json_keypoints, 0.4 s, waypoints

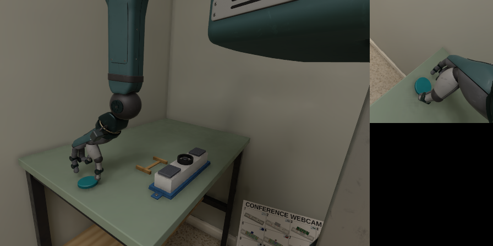R 428 340 839, -4 5 -100, 81 58 0, 42, tips 15 8 124, 15 86 126, 6 44 74. Base. Camera -107 387 1133, 79 -55 -26, -55 -83 8
{"arm": {"points": [433.0, 333.2, 958.3, 402.8, 321.5, 838.6, 453.7, 357.7, 838.5], "thumb": [15.1, 7.5, 124.3], "index": [14.9, 86.3, 125.7], "middle": [6.4, 43.7, 74.2]}, "base": [0.0, 0.0, 0.000]}

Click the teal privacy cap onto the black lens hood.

{"arm": {"points": [431.8, 332.7, 951.9, 401.6, 320.9, 832.3, 452.3, 357.0, 832.1], "thumb": [15.0, 7.4, 124.3], "index": [14.7, 86.2, 125.6], "middle": [6.4, 43.7, 74.3]}}
